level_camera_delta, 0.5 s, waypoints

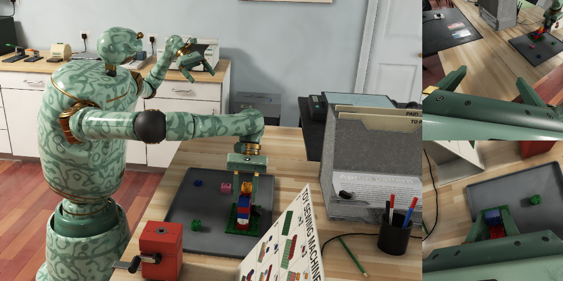R 107 611 1031, -8 87 -48, -98 1 18, 39. L -29 457 1785, 61 56 -57, -73 11 -67, 110. Base. Camera 720, 1 39 92, 100 -2 0

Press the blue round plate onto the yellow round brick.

R500494500500500500508 L500500500 B500500500
